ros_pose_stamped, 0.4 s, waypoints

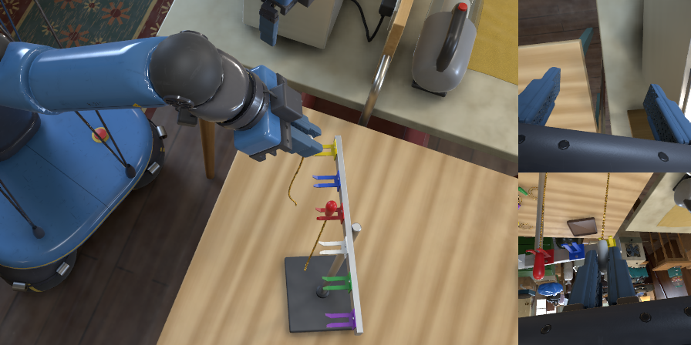R 726 52 1178, 50 41 -76, -64 77 0, 13. L 520 316 982, 0 0 -100, 0 100 0, 94. Camera 879 -311 1943, -21 35 -91, 80 60 4
right_pose: {position: {x: 0.7259, y: 0.0519, z: 1.1778}, orientation: {x: -0.319, y: 0.883, z: 0.115, w: 0.324}}
right_gripper: {position: 0.0126}
left_pose: {position: {x: 0.5203, y: 0.3164, z: 0.9824}, orientation: {x: 0.000, y: -1.000, z: -0.001, w: 0.001}}
left_gripper: {position: 0.0940}

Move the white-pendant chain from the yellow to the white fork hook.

right_pose: {position: {x: 0.7740, y: -0.0293, z: 1.1778}, orientation: {x: -0.319, y: 0.883, z: 0.115, w: 0.323}}
right_gripper: {position: 0.0102}
left_pose: {position: {x: 0.5204, y: 0.3163, z: 0.9824}, orientation: {x: 0.000, y: -1.000, z: -0.001, w: 0.001}}
